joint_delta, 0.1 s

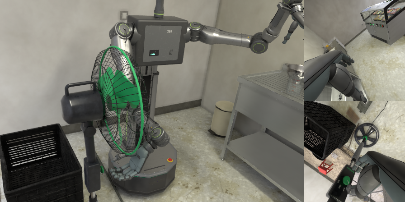R joints 38 8 54 -43 -93 -92, 691 -482 805, 8 -100 -1, -6 1 -100, 52, tips 18 21 148, 25 91 149, 5 91 149, -15 92 145, -32 94 130. L joints 67 58 85 54 -115 13, 689 496 1333, 0 0 -100, -100 0 0, 114, tips 18 13 147, 25 -124 148, 5 -124 149, -15 -125 145, -33 -123 122. Torso joints 751. Camera 1526 -752 1567, -80 41 -44, 42 90 8

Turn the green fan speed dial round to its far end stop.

R497505495498503500499t500500500i500501500m500500500r500500500l500500500
